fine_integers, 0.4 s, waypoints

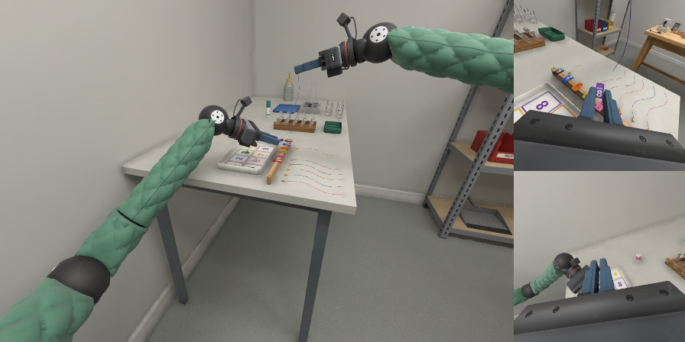R 778 -424 298, 71 63 -30, 66 -75 0, 5. L 785 -354 84, -8 -92 -39, -99 11 -5, 14. Camera 145 -39 344, 82 -32 -47, -37 -93 0
77833,-42390,29819,-20981,-7912,-15353,461,78549,-35386,8381,13771,-16004,9729,1418

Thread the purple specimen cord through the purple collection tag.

77832,-42385,29819,-20983,-7918,-15352,514,78463,-35728,8414,13774,-16000,9735,1054
